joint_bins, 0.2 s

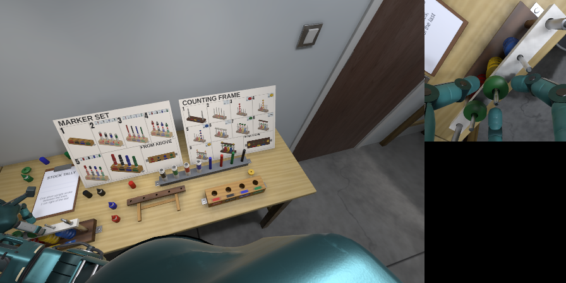R joints -43 43 77 -32 -95 -135, 515 332 923, 0 0 -100, -98 21 0, 44, tips 0 -30 152, 26 15 152, -26 15 152. Torso joints 638. Base. Head -35 52. Camera 92 -43 1526, 50 -35 -79, -57 -82 0

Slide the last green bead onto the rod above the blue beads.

128 136 136 127 114 119 76 128 128 128 128 128 128 128 128 128 128 128 128 128 128 128
